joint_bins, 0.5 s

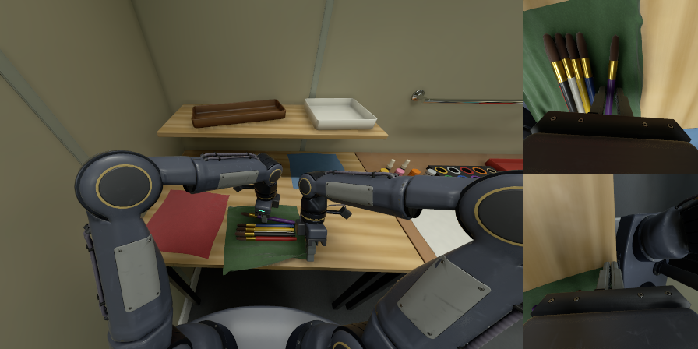R joints -8 19 11 114 -11 81 -60, 279 -144 20, -47 0 -88, -88 0 47, 2. L joints -26 37 13 93 -26 66 -50, 421 -13 16, 0 0 -100, 98 -21 0, 19. Torso joints 309. Base. Head 0 42. Camera 56 -1 549, 74 0 -67, 0 -100 0

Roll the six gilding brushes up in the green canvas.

128 128 128 128 128 128 128 10 128 129 128 127 128 129 128 31 128 128 128 128 128 128
